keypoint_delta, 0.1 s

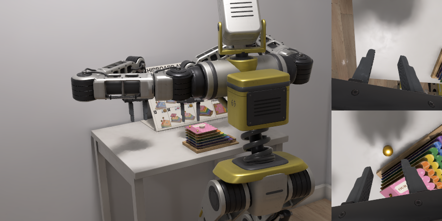R 73 558 1744, 0 100 -1, 100 0 -1, 49. L -132 509 1631, 0 100 1, 95 0 31, 40. Base. Camera 653, -2 29 96, 100 5 0

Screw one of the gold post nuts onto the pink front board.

R498538502501500505501499501 B500500500
